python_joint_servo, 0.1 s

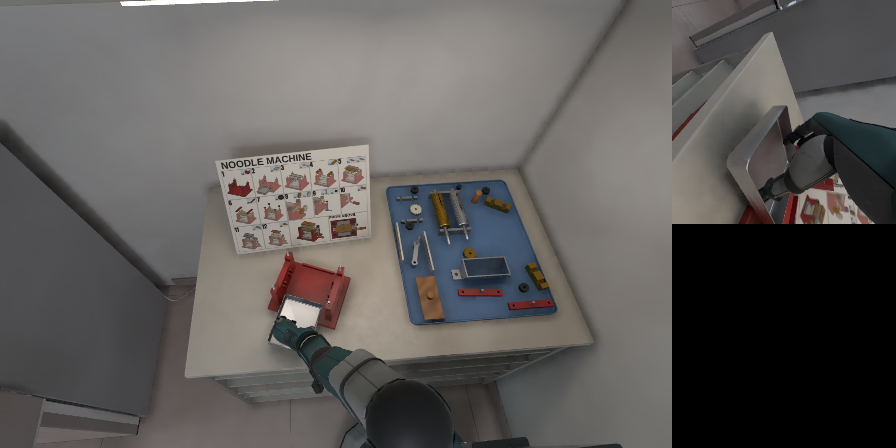R joints 57 28 131 -31 -46, 329 -440 43, -16 -54 -82, 93 -37 6, 49, tips 16 4 127, 16 94 127, 6 44 74. Torso joints 568. Base. Camera 252 -144 1012, -5 -53 -85, -100 9 0
arm.servo_j([0.996, 0.488, 2.287, -0.535, -0.805])
arm.gripper.move(0.049)
arm.move_thumb(0.016, 0.004, 0.127)
arm.move_index(0.016, 0.094, 0.127)
arm.move_middle(0.006, 0.044, 0.074)
torso.move(0.568)
base.move(0.000, 0.000, 0.000)

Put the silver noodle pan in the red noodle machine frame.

arm.servo_j([0.997, 0.479, 2.283, -0.502, -0.803])
arm.gripper.move(0.095)
arm.move_thumb(0.016, -0.042, 0.106)
arm.move_index(0.015, 0.136, 0.103)
